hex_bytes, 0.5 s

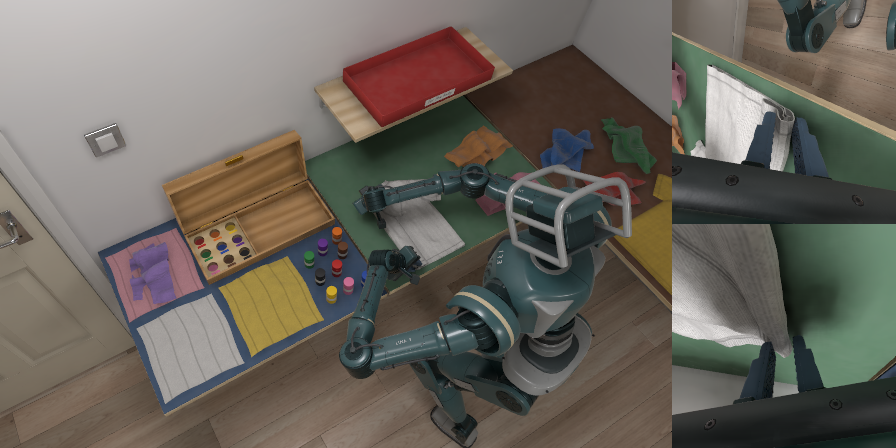R 134 1540 1091, -5 80 60, -81 32 -49, 20. L 278 1545 837, 58 74 33, -64 67 -38, 20. Base. Camera 1570, 2 84 54, 100 -2 0

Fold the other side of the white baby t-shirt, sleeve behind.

7E983E6F874B7DF79DD0F7FC81C6C978E80B8C7D1F800800800
